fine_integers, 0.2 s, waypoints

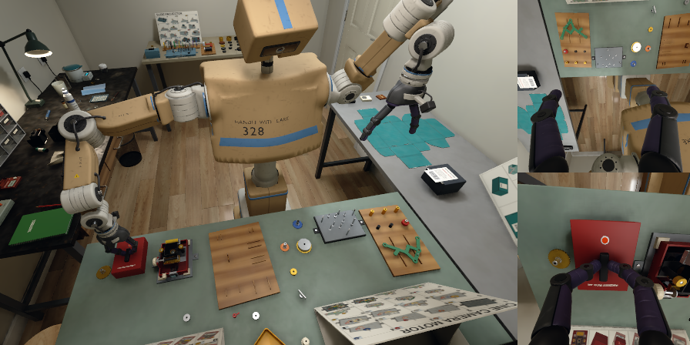R 274 -565 69, 0 0 -100, -1 100 0, 7, tips 0 -12 145, 0 12 146. L 298 282 478, 0 0 -100, 0 -100 0, 126, tips 0 75 146, 0 -74 147. Base. Camera 773 -179 888, -69 13 -71, 20 98 -1
27402,-56527,6910,123,-31415,60,734,0,-1181,14534,0,1213,14606,29850,28171,47786,31413,-7,-38,12610,0,7456,14602,0,-7407,14654,0,0,0

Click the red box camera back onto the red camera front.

27407,-56497,8613,124,-31413,48,0,0,1207,13211,0,-2262,12438,29840,28178,47788,31397,-6,-35,12610,0,7457,14601,0,-7408,14653,3,4,1
